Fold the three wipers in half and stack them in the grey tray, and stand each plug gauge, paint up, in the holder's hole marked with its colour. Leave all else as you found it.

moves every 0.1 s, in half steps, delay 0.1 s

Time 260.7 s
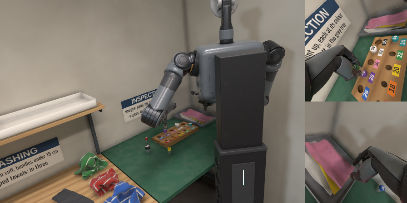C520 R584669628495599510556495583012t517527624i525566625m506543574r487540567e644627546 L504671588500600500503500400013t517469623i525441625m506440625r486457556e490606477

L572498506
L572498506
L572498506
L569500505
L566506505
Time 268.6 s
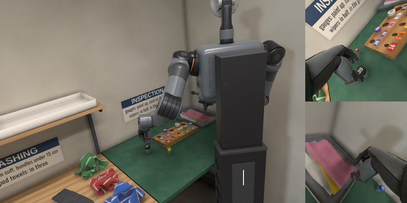C520 R584669628495599510556495583012t517527624i525566625m506543574r487540567e644627546 L471678543500600500531500405052t517488624i527419625m506419624r487460567e509586449

L500504500
hold
hold
L500500500
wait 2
L500504500500498500500
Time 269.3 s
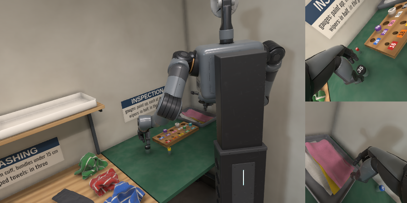C520 R584669628495599510556495583012t517527624i525566625m506543574r487540567e644627546 L471679543500600500531500405052t517488624i527419625m506419624r487460567e509587449

L503510500
L503518500
L501524502
L501528502
L501528502
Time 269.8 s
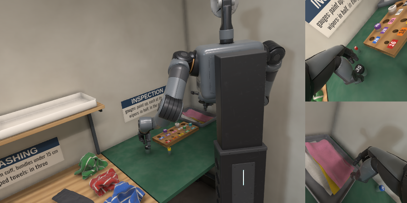C520 R584669628495599510556495583012t517527624i525566625m506543574r487540567e644627546 L471683543500600500532500405052t517488624i527419625m506419624r487460567e510590450

L500520500
L500512500
L500506500
hold
hold
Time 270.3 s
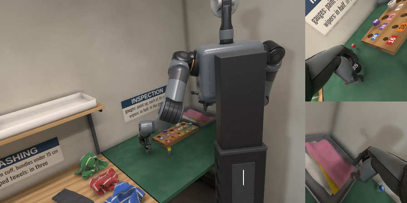C520 R584669628495599510556495583012t517527624i525566625m506543574r487540567e644627546 L471688543500600500532500405052t517488624i527419625m506419624r487460567e511593452

Lt500495500i500503500m500502500
Lt500493500i500505500m500505500
hold
Lt500495500i499505500m500505500
Lt500496500i499506500m500505500
hold
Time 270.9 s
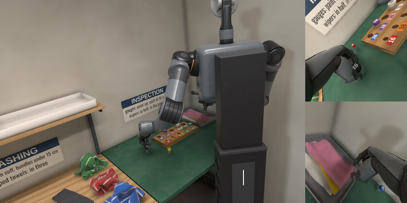C520 R584669628495599510556495583012t517527624i525566625m506543574r487540567e644627546 L471688543500600500532500405040t517481624i526424625m506424624r487460567e511593452

Lt500496500i499506500m500504500
Lt500496500i499506500m500504500
Lt500496500i499506500m500504500
Lt500501500i500501500m500504501
Lt500498499i500503499m500500501
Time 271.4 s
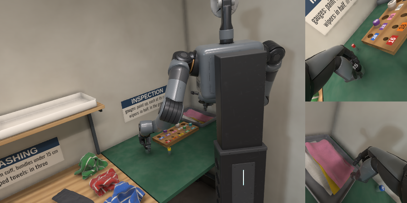C520 R584669628495599510556495583012t517527624i525566625m506543574r487540567e644627546 L471688543500600500532500405031t517478624i525431625m506431625r487460567e511593452

Lt501488497i499507498m500504498r500500499
Lt502478495i499512497m500508497r500500497
Lt502476494i499513497m500510496
Li499514496r500500497
Lm500510496r500500497
Lt502482495i499512497m500508497r500500497
Lr500500497
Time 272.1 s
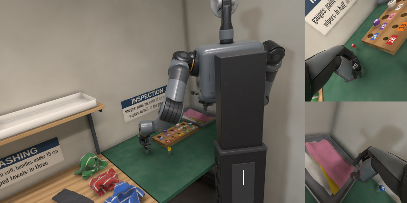C520 R584669628495599510556495583012t517527624i525566625m506543574r487540567e644627546 L471688543500600500532500405027t516475623i525432625m506432624r487460563e511593452

Lr500500497
L502498499
L502492499r500499498
L500482500
L501466502t503480495r500499498
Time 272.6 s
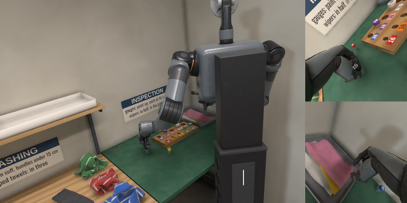C520 R584669628495599510556495583012t517527624i525566625m506543574r487540567e644627546 L471688543500600500532500405027t516476623i525432625m506432624r487459559e511592452

L502454503t503477493i499513496m500510496r500499499
L508440507t504475493i499515496m500511496r500499499
L515436514t504474492r500499499e526492488
L527448530e539518498
L540466543i499515495e533534510
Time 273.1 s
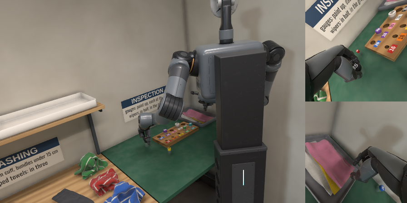C520 R584669628495599510556495583012t517527624i525566625m506543574r487540567e644627546 L472675544500600500532500405027t517475624i525432625m506432624r486458557e512588449

L546482551500502500500
L547492555500504500500
L548496554500506500500
L548498554502508499500
L551498554502508499500
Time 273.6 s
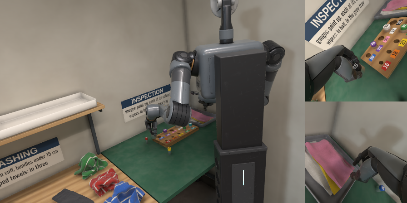C520 R584669628495599510556495583012t517527624i525566625m506543574r487540567e644627546 L484671558500600500530500405027t517475624i525433625m506432624r486457556e519598453

L550496553500508500500
L550496553500508500500
L548496554500510500500
L548496554502510499500
L548496554502508499500
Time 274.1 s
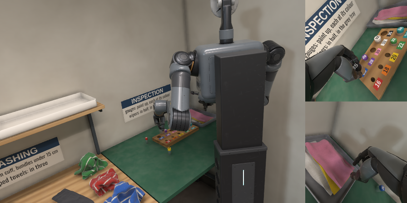C520 R584669628495599510556495583012t517527624i525566625m506543574r487540567e644627546 L497671572500600500522500402027t517475624i525433625m506432624r486457556e519609462

L550498553500508500500
L550496553501510502500
L550496553501510502500
L548496554500508500500
L548498554502508499500
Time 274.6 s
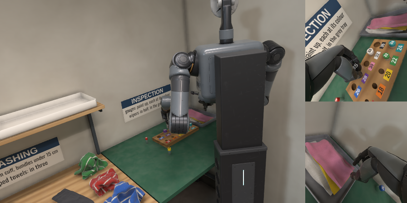C520 R584669628495599510556495583012t517527624i525566625m506543574r487540567e644627546 L511670587499600500514500401027t517475624i525433625m506432624r486457556e519618474

L550496553502508499500
L550496553500508500500e481524554
L550496553500508500500e473520558
L547498552500508500500e489520558
L547498552502506499500
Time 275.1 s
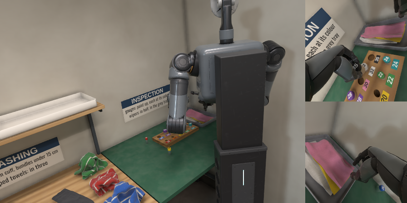C520 R584669628495599510556495583012t517527624i525566625m506543574r487540567e644627546 L524670601500600500506500400027t517475624i525433625m506432624r486457556e516626489

L546506548502504499500
L541516541e502512546
L529530528e493506533
L514536515e486502521
L506530508e491500512
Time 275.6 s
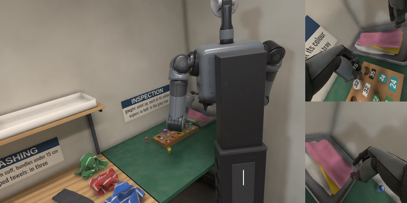C520 R585669628495599510556495583012t517527624i525566625m506543574r487540567e644627546 L535674613500600500503500400027t517475624i525432625m506432624r486457556e517630501

L502518503
L503508500
L503504500
hold
hold
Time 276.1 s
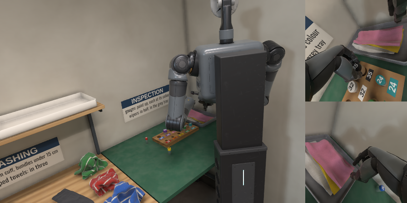C520 R584669628495599510556495583012t517527624i525566625m506543574r487540567e644627546 L536680615500600501503501400027t517475624i525433625m506432624r486457556e517630503

L499498498
hold
hold
hold
L500498500498500501500
L500502497
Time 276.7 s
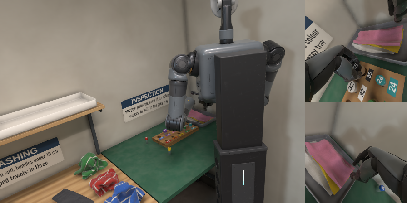C520 R584669628495599510556495583012t517527624i525566625m506543574r487540567e644627546 L536680615500600501503501400027t517475624i525432625m506432624r486457556e517630503

L500504497497500500500
L500504497
L500502500t503474492m500512495
L500502500
L500502500
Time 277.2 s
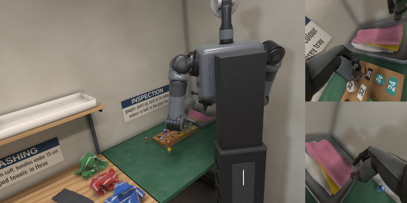C520 R584669628495599510556495583012t517527624i525566625m506543574r487540567e644627546 L536681614500600499503499400027t517475624i525433625m506432624r486457556e517630503

L502502499
L502502499
L502504499
L500504500
L500506500
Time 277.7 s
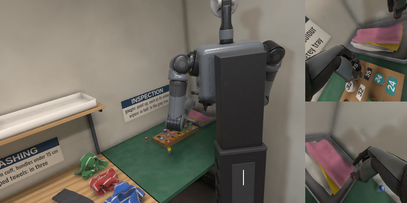C520 R584669628495599510556495583012t517527624i525566625m506543574r487540567e644627546 L536683614500600499503499400027t517475624i525433625m506432624r486457556e517630503

L500506500
L500506500
L500506500
L500504500
L500502497
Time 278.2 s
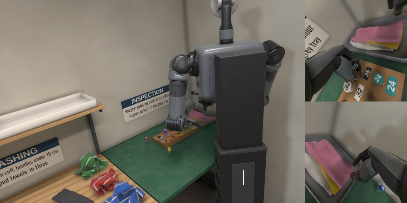C520 R584669628495599510556495583012t517527624i525566625m506543574r487540567e644627546 L536685614500600499503499400027t517476624i525433625m506432624r486457556e517630504

L500502497
hold
L500500500
hold
hold
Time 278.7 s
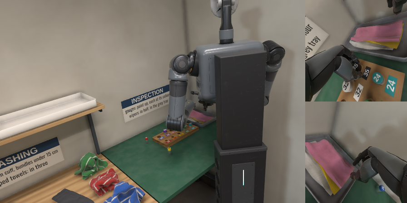C520 R584669628495599510556495583012t517527624i525566625m506543574r487540567e644627546 L536686614500600499503499400027t517475624i525433625m506432624r486457556e517630503

hold
L500500500t501487497i499508498m500506498
Lt500499500i500501500m500501500
Lt500501500i500499500m500499500
Lt500501500i500498500m500498500
Lt500502500i500498500m500498500
Lt500502500i500497500m500498500
Lt500508500i501491500m500491500r500501504
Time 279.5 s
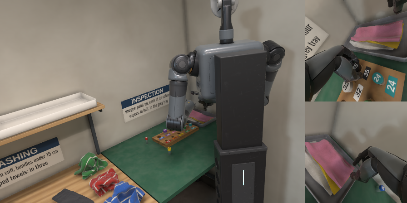C520 R584669628495599510556495583012t517527624i525566625m506543574r487540567e644627546 L536686614500600499503499400032t517478624i526430625m506429625r486457556e517630504

Lt500506500i501493500m500492500r500501505
Lm500495500r500500506
Lt500501500r500501506
Lm500501500r500501505
Lr500501504
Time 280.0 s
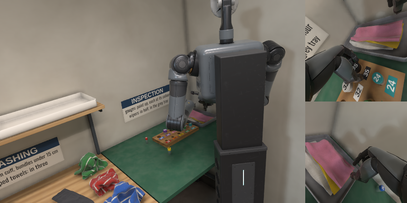C520 R584669628495599510556495583012t517527624i525566625m506543574r487540567e644627546 L536686614500600499503499400046t517484624i526422625m506422625r487458563e517630503

L500494500
L500486500
L498474497
L492460493
L476458485
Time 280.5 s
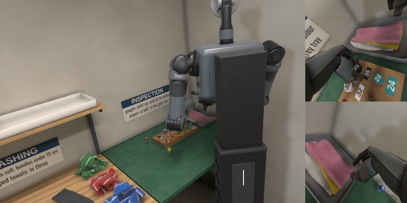C520 R584669628495599510556495583012t517527624i525566625m506543574r487540567e644627546 L535683614500600499503499400046t517485624i526422625m506422625r487459567e517630503

L454468472
L437484460500498500500t500495500i499506500m500505500
L431494455500494500500
L431498455500492500500t500495500m500505500
L431498455500490500500t500497499i500503499m500502499
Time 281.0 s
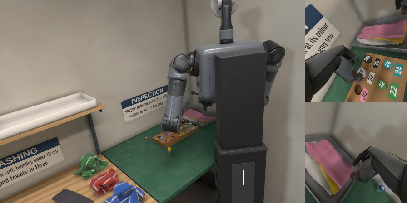C520 R584669628495599510556495583012t517527624i525566625m506543574r487540567e644627546 L523676606500600499505499400039t517481624i526427625m506426625r487459567e511626494

L431500455501488502500t501488498i499507499m500505499r500500498
L428500454501486502500t500498500i500502500m500501500r500501500
L428498454500486500500t501493499i500503499m500504499r500500499
L429500453498486501500t500504501i500497500m500499501r500500501
L431500455500486500500i500497500
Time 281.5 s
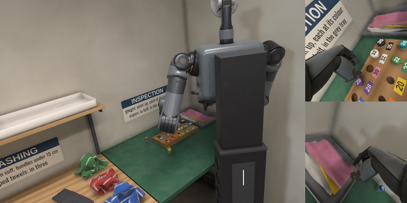C520 R584669628495599510556495583012t517527624i525566625m506543574r487540567e644627546 L504676594500600500516500401026t517474623i525432624m506430624r487460566e507619481

L429500456500486500500m500498501
L429500456500488500500
L431500455500488503500
L431500455500490503500
L431500455500492500500
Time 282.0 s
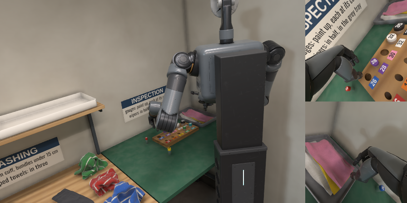C520 R584669628495599510556495583012t517527624i525566625m506543574r487540567e644627546 L485676581500600500528500404031t517477624i526429624m506429625r487460566e505612471

L437502460
L449508466
L462512476
L475514484
L488512491
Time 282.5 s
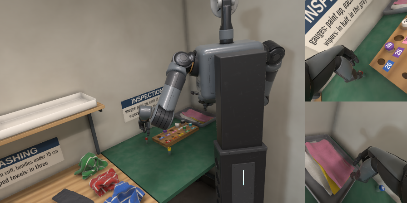C520 R584669628495599510556495583012t517527624i525566625m506543574r487540567e644627546 L470677571500600500531500405031t517477624i526429624m506429625r487460566e500604466

hold
L500502500
L501502502
hold
hold
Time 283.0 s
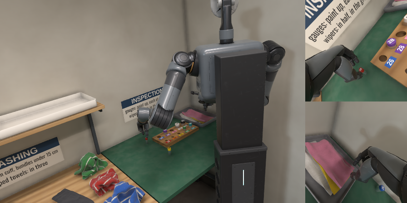C520 R584669628495599510556495583012t517527624i525566625m506543574r487540567e644627546 L468679570500600500531500405031t517477624i526429624m506429625r487460566e500604466

hold
L500504500
L503510500
L503518500500498500500
L503524500
L502528499
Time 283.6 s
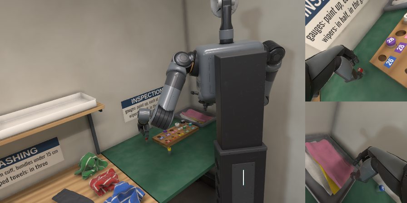C520 R584669628495599510556495583012t517527624i525566625m506543574r487540567e644627546 L468681570500600500532500405031t517477624i526429624m506429625r487460566e501605466

L500528500
L500522500
L500514500
hold
hold
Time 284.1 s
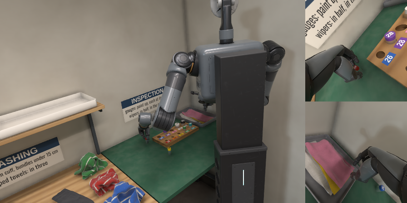C520 R584669628495599510556495583012t517527624i525566625m506543574r487540567e644627546 L468687570500600500532500405031t517477624i526429624m506429625r487460566e502608468

Lt500496500i500502500m500503500
Lt500494500i500504500m500505500
Lt500494500i500504500m500505500
Lt500495500i500504500m500505500
Lt500496500i500504500m500505500
Lt500496500i500504500m500505500
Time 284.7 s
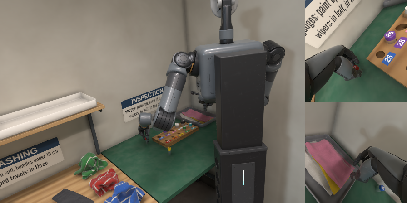C520 R584669628495599510556495583012t517527624i525566625m506543574r487540567e644627546 L468688570500600500532500405020t517471624i525433624m506435625r487460566e502608468

Lt500496500i500504500m500505500
Lt500495500i500504500m500505500
Lt500495500i500505500m500506500
Lt499500499i500505500m500500499
Li500505500
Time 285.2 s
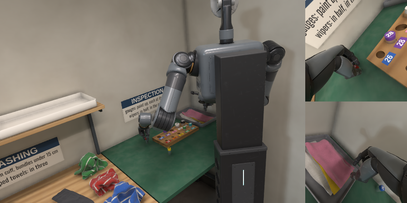C520 R584669628495599510556495583012t517527624i525566625m506543574r487540567e644627546 L468687570500600500532500405010t517466624i525440625m506441626r487460566e502608468

hold
Lt501490498i500502499m500506498r500500499
Lt502484496i500503498m500509498r500500497
Lt502483496i500504498
Lt502486496r500500497
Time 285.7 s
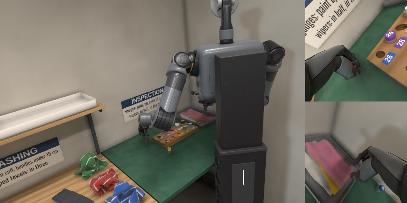C520 R584669628495599510556495583012t517527624i525566625m506543574r487540567e644627546 L468688570500600500532500405007t517466623i524442624m506441625r487460565e502608468

Li500505498m500509496r500500497
hold
Lt501487496r500500497
hold
L500494500r500500497
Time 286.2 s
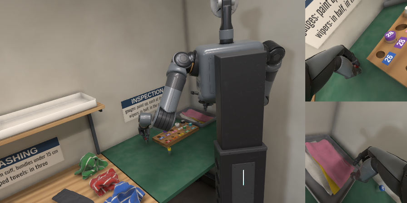C520 R584669628495599510556495583012t517527624i525566625m506543574r487540567e644627546 L468688570500600500532500405006t518465624i524442624m506441625r487459561e502608468

L502486499
L504472499
L510464497t500487496r500499499
L526462495t500486495i500506498m500509496r500499499
L543468490t501484495i499507498m500510496r500499499
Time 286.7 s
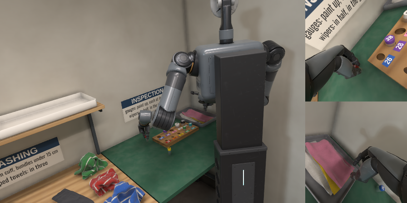C520 R584669628495599510556495583012t517527624i525566625m506543574r487540567e644627546 L470682570500600500532500405007t518465624i524442624m506441625r487459558e502606466

L556480488t501483494m500511495r500499499
L562490486t501482493i499508497r500499499
L563494487
L563498487
L562498486
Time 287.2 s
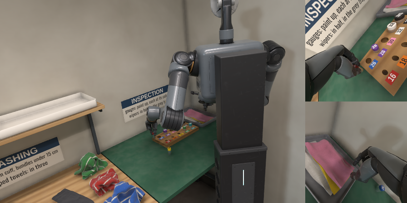C520 R584669628495599510556495583012t517527624i525566625m506543574r487540567e644627546 L484678567499600500532500405006t517464623i524443624m506441625r486458556e513606461

L559500485
L552502489
L543506490
L529506496500502497500e510494493
L518506497e491492494
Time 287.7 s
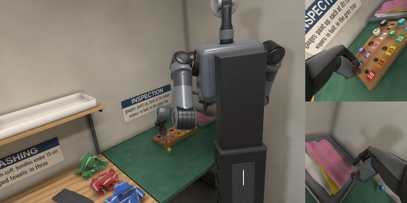C520 R584669628495599510556495583012t517527624i525566625m506543574r487540567e644627546 L499678564499600500532500405006t517464623i524443624m506441625r486458556e526605457

L508506497e485494496
L503504498e486496498
L500502500e490498500
L500502500e496498501
Le498500501
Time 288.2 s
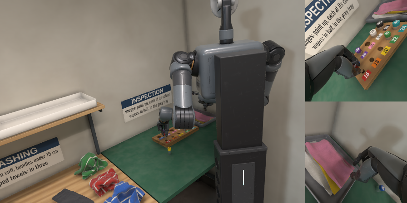C520 R584669628495599510556495583012t517527624i525566625m506543574r487540567e644627546 L501679563501600500531500405006t517464623i524443624m506441625r486458556e523604457

hold
hold
hold
L502500499502498506500e508498497
L505502496505498514500e521496494
L506506495505500514500e521496494
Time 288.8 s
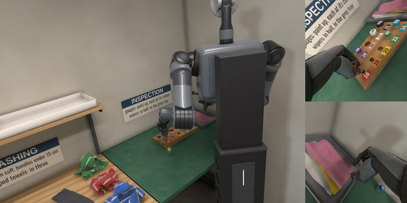C520 R584669628495599510556495583012t517527624i525566625m506543574r487540567e644627546 L501680563499600501532501405006t517464623i524443624m506441625r486458556e523604457

L506506498e506498498
L502506499e492498499
L498504501e484498499
L498504501e487498500
L500504500e493500500
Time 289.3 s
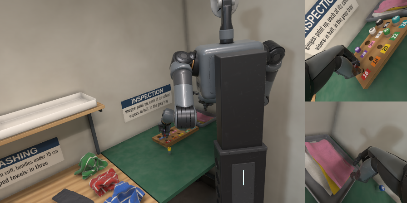C520 R584669628495599510556495583012t517527624i525566625m506543574r487540567e644627546 L502681563493600503532505405006t517464623i524443624m506441625r486458556e524603456

L502504499e500502500
L503506500e501502502
L500506500
L500508500
L500508500
